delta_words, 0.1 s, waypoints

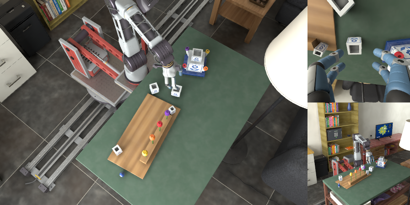R 95 1196 672, 29 95 -8, 28 0 96, 68, tips 18 -42 147, 18 42 146, -18 42 146, -18 -43 147. Base. Camera 2158, -2 91 41, 100 2 0

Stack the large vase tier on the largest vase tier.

R left 4 down 29 near 15 cw 1 tipleft 1 close 1t500501500i500500500m500500500r500500500 B500500500
